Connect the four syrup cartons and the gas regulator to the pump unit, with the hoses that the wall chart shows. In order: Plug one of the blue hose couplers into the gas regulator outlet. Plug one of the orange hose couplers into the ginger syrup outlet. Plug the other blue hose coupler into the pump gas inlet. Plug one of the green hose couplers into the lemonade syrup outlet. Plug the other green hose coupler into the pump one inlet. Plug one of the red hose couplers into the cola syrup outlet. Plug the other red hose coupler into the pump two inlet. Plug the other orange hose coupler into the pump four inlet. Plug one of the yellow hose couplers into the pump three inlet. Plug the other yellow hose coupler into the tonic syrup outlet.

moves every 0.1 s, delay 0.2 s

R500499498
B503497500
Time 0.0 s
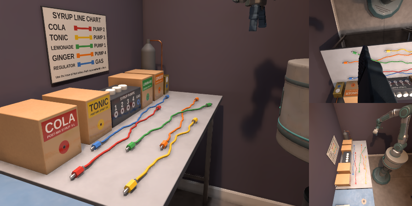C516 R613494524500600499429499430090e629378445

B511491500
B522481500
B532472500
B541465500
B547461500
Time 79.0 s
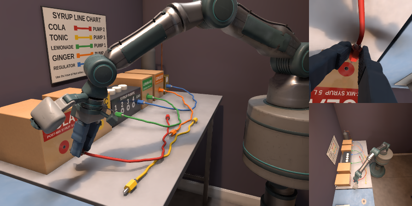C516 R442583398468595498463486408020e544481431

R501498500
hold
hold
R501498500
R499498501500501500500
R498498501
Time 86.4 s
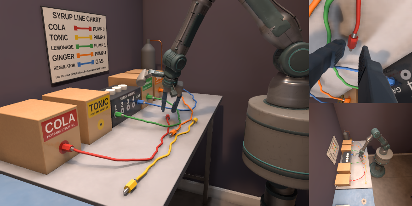C516 R511584506487594532401484506031e568441477

R502517501500499500500
R502514500
R501511500
R501506500
hold
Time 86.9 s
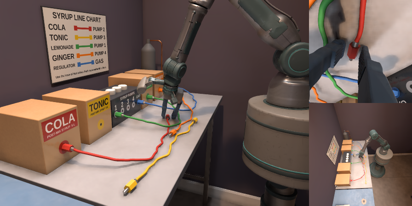C516 R512593507486594531401484504031e563446479

hold
R501500500500500500470
hold
hold
hold
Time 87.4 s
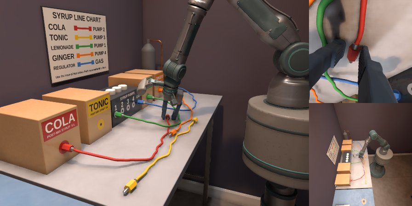C516 R512594507487594531401485504030e561448479

hold
hold
R501500500
hold
R501498500
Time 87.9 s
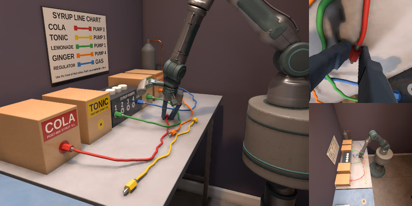C516 R512595507487594531401485504020e561448479

R502490500
R502480500
R502471500
R501469500
R501478500
hold
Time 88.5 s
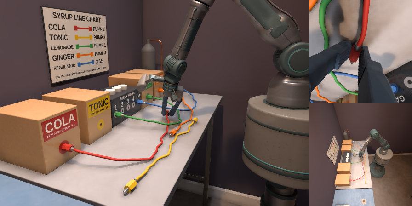C516 R512590507487594532401485504020e566443478

hold
hold
hold
R498493497
R492487493500498500500
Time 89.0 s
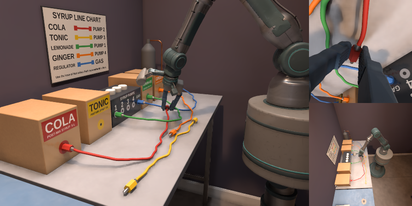C516 R512583507487594531401485504020e569440477

R483484488500488500500
R477485484500478500500
R474488483500472501500
R474490483499472501500
R473493484499472500500
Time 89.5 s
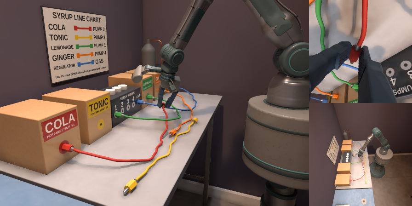C516 R505578503482594529402485488020e571439475

R472494484500471500500
R473497485500471500500
R472499486500471501500
R472502488500471501500
R473506490500471500500
